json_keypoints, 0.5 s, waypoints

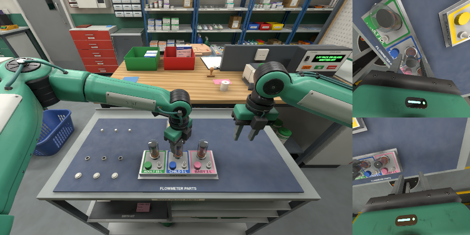R 457 -232 204, -2 1 -100, -1 -100 -1, 42. L 487 -9 112, 1 0 -100, 80 -60 0, 50. Base. Head 0 41. Camera 140 -1 569, 75 0 -66, 0 -100 0
{"right": {"points": [459.0, -233.1, 323.7, 457.2, -201.4, 203.9, 456.7, -263.2, 203.5]}, "left": {"points": [486.3, -9.3, 232.3, 515.1, -30.4, 112.4, 459.0, 12.3, 112.1]}, "base": [0.0, 0.0, 0.000], "head": [0.001, 0.717]}

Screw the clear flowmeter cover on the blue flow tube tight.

{"right": {"points": [458.5, -231.7, 323.5, 456.9, -201.0, 203.5, 456.4, -262.9, 203.6]}, "left": {"points": [486.5, -8.4, 232.7, 518.4, 6.9, 112.8, 455.4, -24.7, 112.7]}, "base": [-0.1, 0.2, 0.000], "head": [-0.002, 0.717]}
